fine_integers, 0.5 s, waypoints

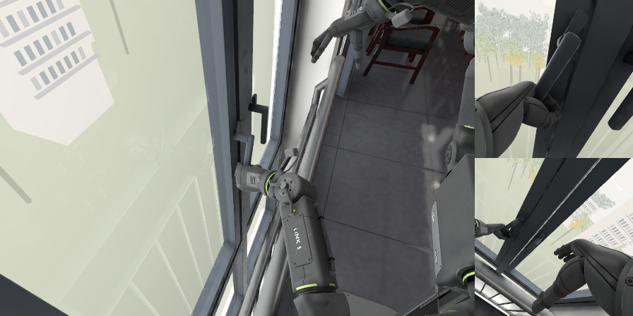R 467 -141 1617, 0 0 -100, 100 0 0, 81, tips 13 -10 103, 18 89 104, 3 90 105, -11 90 102, -24 88 86. L 621 18 1366, 29 -74 -61, -95 -32 -6, 0, tips 14 -40 102, 18 -48 106, 4 -39 104, -11 -43 102, -23 -52 91. Camera 453 501 1957, 26 -63 -74, -93 -36 -2
46685,-14119,161721,22200,22190,-37,8060,1252,-1035,10329,1776,8898,10427,330,8962,10528,-1055,8989,10218,-2364,8785,8576,62109,1805,136551,19775,-14607,10233,0,1361,-3963,10162,1808,-4814,10574,379,-3865,10391,-1062,-4324,10237,-2340,-5150,9125

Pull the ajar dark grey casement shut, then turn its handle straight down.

46782,-14366,161673,22213,22201,-1,8060,1252,-1034,10329,1776,8898,10428,330,8961,10529,-1056,8989,10218,-2364,8784,8576,62051,-2377,136711,18456,-13030,11014,21,1217,-3642,10198,1787,-4663,10529,353,-4016,10457,-1010,-4221,10228,-2334,-5182,9124
